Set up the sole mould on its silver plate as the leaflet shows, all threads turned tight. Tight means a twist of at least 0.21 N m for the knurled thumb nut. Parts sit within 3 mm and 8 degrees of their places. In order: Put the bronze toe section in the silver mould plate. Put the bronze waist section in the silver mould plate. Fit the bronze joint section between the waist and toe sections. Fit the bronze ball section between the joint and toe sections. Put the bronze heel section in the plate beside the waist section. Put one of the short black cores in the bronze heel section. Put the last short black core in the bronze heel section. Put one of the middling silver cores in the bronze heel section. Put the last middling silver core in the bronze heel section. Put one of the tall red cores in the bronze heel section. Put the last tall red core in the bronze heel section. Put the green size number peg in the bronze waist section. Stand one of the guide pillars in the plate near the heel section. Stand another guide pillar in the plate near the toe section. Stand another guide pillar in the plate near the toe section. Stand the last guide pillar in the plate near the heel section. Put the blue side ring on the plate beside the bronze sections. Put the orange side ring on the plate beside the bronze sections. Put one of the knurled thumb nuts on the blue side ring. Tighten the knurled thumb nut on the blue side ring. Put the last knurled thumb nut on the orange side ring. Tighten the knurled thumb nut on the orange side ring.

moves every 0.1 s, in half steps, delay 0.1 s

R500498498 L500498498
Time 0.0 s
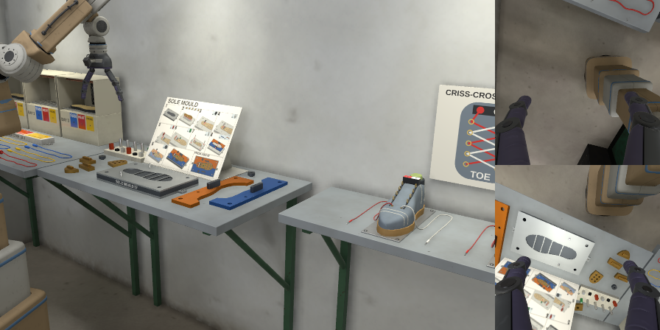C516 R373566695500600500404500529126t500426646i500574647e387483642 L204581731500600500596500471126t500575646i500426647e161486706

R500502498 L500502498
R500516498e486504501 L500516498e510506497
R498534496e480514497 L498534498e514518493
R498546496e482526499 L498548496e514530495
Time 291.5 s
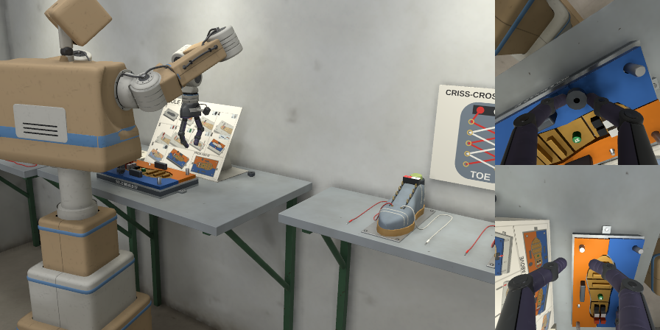C516 R450608697500600500438500422030t500477646i500524646e481519658 L384634701500600500458500591022t500519646i500480646e344542727

L498496498500564500500t500479491i500531486e502482496
L496496498500596500500
L496496498500610500500
L496496500500610500500
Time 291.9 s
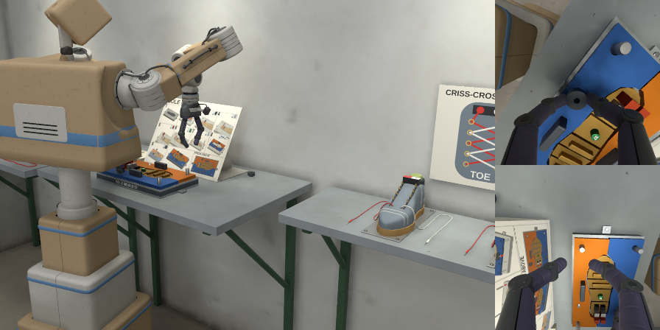C516 R450608697500600500438500422030t500477646i500524646e481519658 L384634701500600500516500599021t500518646i500480646e345538726

L496496500500610500500
L496496500500610500500e503476490
L496496500500608500500
L496496500500610500500
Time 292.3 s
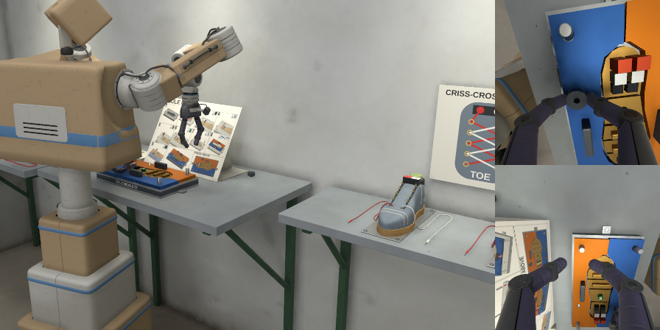C516 R450608697500600500438500422030t500477646i500524646e481519658 L384634701500600500575500566021t500518646i500480646e345535725

L496496500502610500500
L496498500502610500500
L496496502500610502500e507474484
L496496502500610502500e503482490
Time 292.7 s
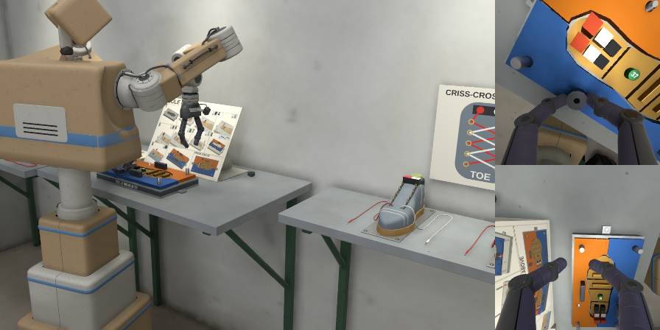C516 R450608697500600500438500422030t500477646i500524646e481519658 L384634700500600499598500482021t500519646i500481646e346529721

L496498502500610500500e500494498
L496496502500610500500
L496496502500610500500e498500502
L496498502502610500500
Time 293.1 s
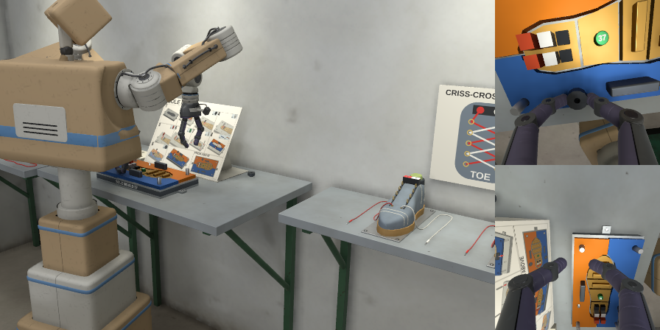C516 R450608697500600500438500422030t500477646i500524646e481519658 L384634700500600499556499417021t500519646i500481646e347528721

L496498502500610500500e498506504
L498496502500610500500
L498498502500610500500e498508506
L498498502502586500500
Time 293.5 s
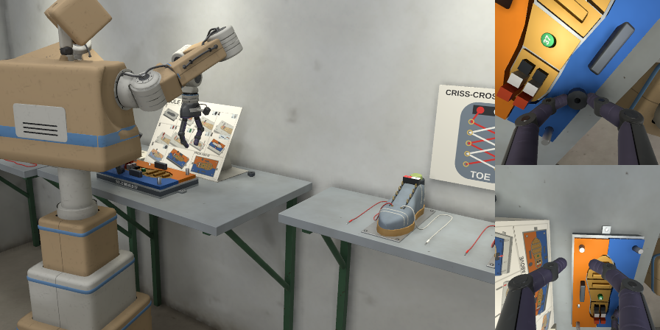C516 R450608697500600500438500422030t500477646i500524646e481519658 L384634700500600499480499402021t500519646i500481646e347528721

L498496502502542500500
hold
hold
Lt500483493i500523490
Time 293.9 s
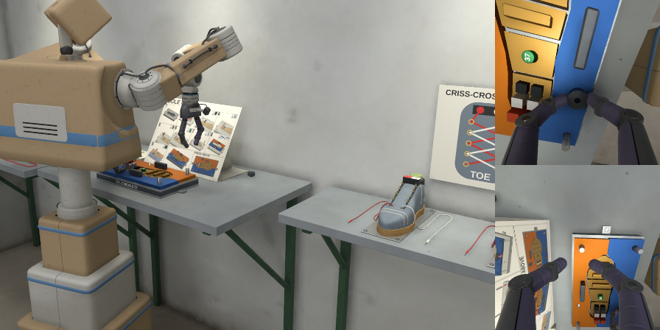C516 R450608697500600500438500422030t500477646i500524646e481519658 L384634701500600500462499408022t500520646i500481646e347528721

Lt500494498i500508498
Lt500501500i500499500
Lt500503500i500497500
L498498500500500500500t500504500i500495500
Lt500505500i500494500
Li500496500
hold
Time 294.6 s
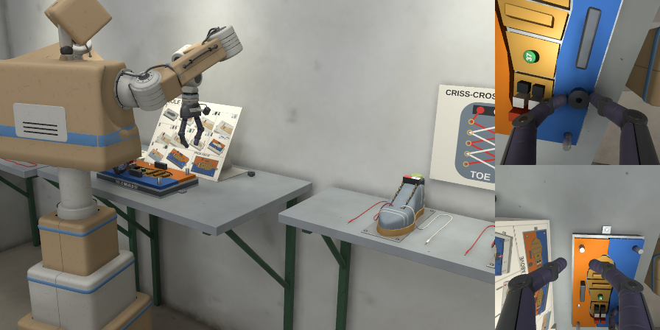C516 R450608697500600500438500422030t500477646i500524646e481519658 L384634701499600500462499408032t500525646i500477646e347528721

L496498498500492500500t500500499
L496498498500454498500
L498498498500412498500t500499500
L498498498500392500500
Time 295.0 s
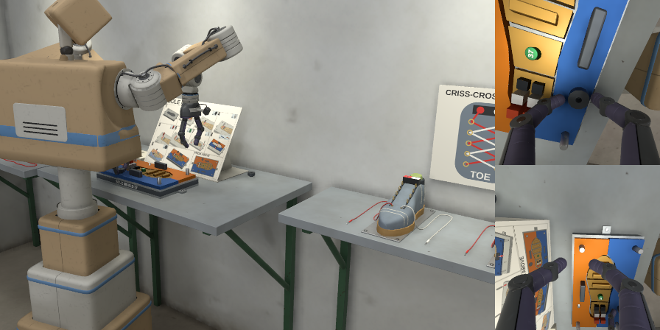C516 R450608697500600500438500422030t500477646i500524646e481519658 L384634701500600500474500403035t500526646i500475646e346529721

L498498498500388500500
L498498498502384498500
L498496498502388500500
L496496498500384500500
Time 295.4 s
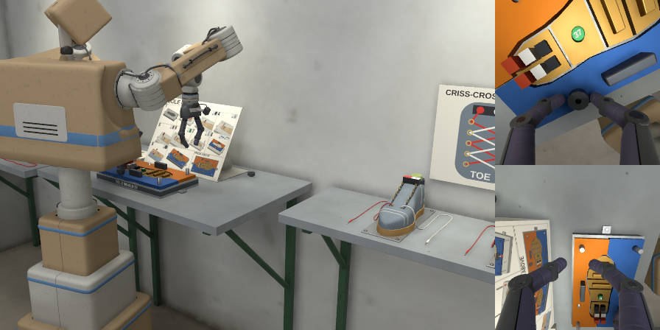C516 R450608697500600500438500422030t500477646i500524646e481519658 L384634701500600500560500420035t500526646i500475646e345535725

L496498498500386498500
L498500498500388498500
L498498498500384500500
L498498498500384500500e500514502
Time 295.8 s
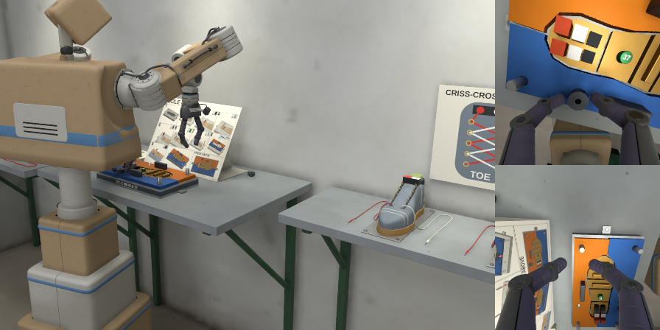C516 R450608697500600500438500422030t500477646i500524646e481519658 L384634701501600499599499490035t500526646i500475646e344540727

L498498498502388500500e502500500
L498498498502388500500
L496498498500386500500e500494500
L496498500500388500500
